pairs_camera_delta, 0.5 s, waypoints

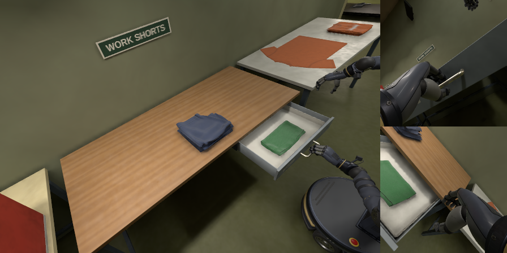R 867 -235 1130, 8 68 73, -83 -36 42, 60, tips 15 9 125, 21 85 126, 4 85 125, -12 85 122, -28 87 109. L 761 147 1083, -40 0 92, 47 86 20, 12, tips 15 -33 124, 21 -58 126, 4 -61 125, -13 -60 122, -28 -62 109. Base. Camera 1013, -16 -71 -69

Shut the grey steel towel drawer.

R: position x=+0 y=+0 z=+0 thumb thumb_x=+0 thumb_y=+0 thumb_z=+0 index index_x=+0 index_y=+0 index_z=+0 middle middle_x=+0 middle_y=+0 middle_z=+0 ring ring_x=+0 ring_y=+0 ring_z=+0 little little_x=+1 little_y=+0 little_z=+0 | L: position x=+0 y=+0 z=+0 rotation rx=-0.1 ry=-0.1 rz=-0.1 grip=-12 thumb thumb_x=+0 thumb_y=-10 thumb_z=-1 index index_x=+0 index_y=+3 index_z=-1 middle middle_x=+0 middle_y=+5 middle_z=+0 ring ring_x=+0 ring_y=+0 ring_z=+0 little little_x=+0 little_y=+7 little_z=-1 | base forward=+0 left=+0 turn_left=+0.0
